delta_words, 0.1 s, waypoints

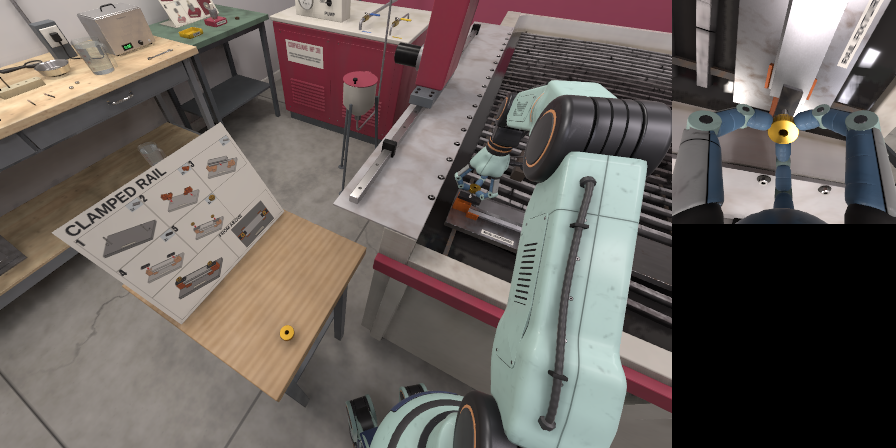R 416 565 570, 0 100 1, -69 0 -73, 26, tips 0 -22 131, 18 10 132, -19 10 132. Base. Head -12 52. Camera 1512, 0 79 62, 100 0 0

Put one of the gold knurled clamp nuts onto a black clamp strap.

R down 1 cw 1 close 14t500504498i494496496m507496497 B500500500 E500499
